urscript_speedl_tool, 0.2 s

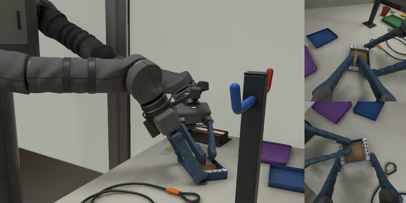R 94 294 662, 49 87 11, 23 0 -97, 97. L 139 282 694, 19 57 -80, -97 0 -23, 11. Camera 317, 0 21 98, 100 -1 0

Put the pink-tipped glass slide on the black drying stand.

speedl(in_tool([0.000, 0.000, 0.000, 0.00, 0.00, 0.00]), a=5) # right
rq_move(66) # right
speedl(in_tool([0.000, 0.000, 0.000, 0.00, 0.00, 0.00]), a=5) # left
rq_move(255) # left
